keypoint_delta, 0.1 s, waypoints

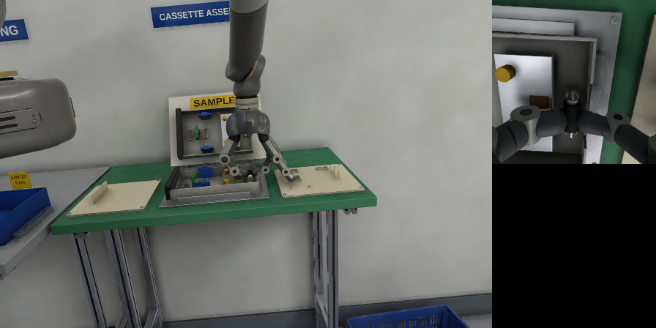R -14 311 875, -3 100 0, 100 3 3, 10, tips 0 -19 158, 30 95 176, 0 14 160, -30 103 173. Base. Camera 338, -3 31 95, 100 8 0

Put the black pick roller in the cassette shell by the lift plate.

R499503500512501501492500500t500505497i500500500m500489494r500506496 B500500500
